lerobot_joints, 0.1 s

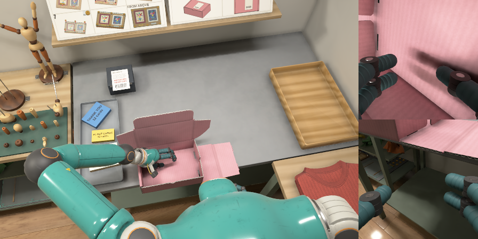R joints -27 34 -37 122 98 2 -3, 227 -90 762, 76 58 -30, 60 -80 -1, 59, tips 0 -39 145, 12 38 146, -12 37 146. L joints 90 64 -118 112 116 -9 -46, 394 117 814, 11 -62 -78, -14 77 -63, 43, tips 0 29 144, 12 -31 146, -12 -31 147. Torso joints 482. Base. Camera -94 170 1944, 51 -11 -85, -20 -98 1
{"right_j1.pos": -27.5, "right_j2.pos": 34.0, "right_j3.pos": -36.8, "right_j4.pos": 121.7, "right_j5.pos": 98.4, "right_j6.pos": 2.3, "right_j7.pos": -2.8, "right_grip.pos": 47, "right_thumb_x.pos": 0.0, "right_thumb_y.pos": -39.0, "right_thumb_z.pos": 145.3, "right_index_x.pos": 11.5, "right_index_y.pos": 37.6, "right_index_z.pos": 146.1, "right_middle_x.pos": -11.5, "right_middle_y.pos": 37.1, "right_middle_z.pos": 146.5, "left_j1.pos": 90.0, "left_j2.pos": 63.7, "left_j3.pos": -117.8, "left_j4.pos": 112.2, "left_j5.pos": 116.2, "left_j6.pos": -9.3, "left_j7.pos": -45.8, "left_grip.pos": 34, "left_thumb_x.pos": 0.0, "left_thumb_y.pos": 28.8, "left_thumb_z.pos": 144.1, "left_index_x.pos": 11.5, "left_index_y.pos": -31.4, "left_index_z.pos": 146.4, "left_middle_x.pos": -11.5, "left_middle_y.pos": -31.4, "left_middle_z.pos": 146.7, "t1.pos": 482.2, "forward.pos": 0.0, "left.pos": 0.0, "turn_left.pos": 0.0}

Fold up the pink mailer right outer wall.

{"right_j1.pos": -18.1, "right_j2.pos": 39.7, "right_j3.pos": -43.6, "right_j4.pos": 120.6, "right_j5.pos": 107.0, "right_j6.pos": 11.0, "right_j7.pos": -5.1, "right_grip.pos": 47, "right_thumb_x.pos": 0.0, "right_thumb_y.pos": -39.6, "right_thumb_z.pos": 145.4, "right_index_x.pos": 11.5, "right_index_y.pos": 38.0, "right_index_z.pos": 146.2, "right_middle_x.pos": -11.5, "right_middle_y.pos": 37.4, "right_middle_z.pos": 146.5, "left_j1.pos": 88.0, "left_j2.pos": 63.7, "left_j3.pos": -116.6, "left_j4.pos": 111.4, "left_j5.pos": 116.5, "left_j6.pos": -9.8, "left_j7.pos": -47.2, "left_grip.pos": 58, "left_thumb_x.pos": 0.0, "left_thumb_y.pos": 59.5, "left_thumb_z.pos": 146.0, "left_index_x.pos": 11.5, "left_index_y.pos": -31.4, "left_index_z.pos": 146.4, "left_middle_x.pos": -11.5, "left_middle_y.pos": -32.3, "left_middle_z.pos": 146.3, "t1.pos": 481.3, "forward.pos": 0.0, "left.pos": 0.0, "turn_left.pos": 0.0}
